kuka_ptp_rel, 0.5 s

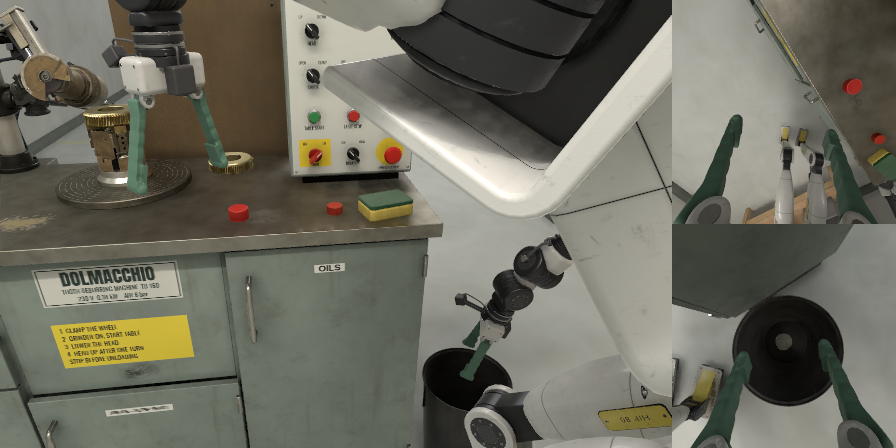R joints 18 30 -32 65 -8 -20 24, 291 -393 347, 29 6 -95, 36 -93 5, 105. L joints 148 27 -112 104 -75 20 166, 561 199 980, 0 0 -100, 0 -100 0, 124. Torso joints 380. Camera -11 562 1205, 55 -71 -44, -79 -61 -1

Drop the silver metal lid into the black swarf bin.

R: PTP_REL {A1 -5.16, A2 5.49, A3 1.03, A4 13.04, A5 -0.69, A6 -5.99, A7 4.19}
L: PTP_REL {A1 0.03, A2 -0.06, A3 0.04, A4 0.00, A5 -0.02, A6 0.02, A7 0.05}
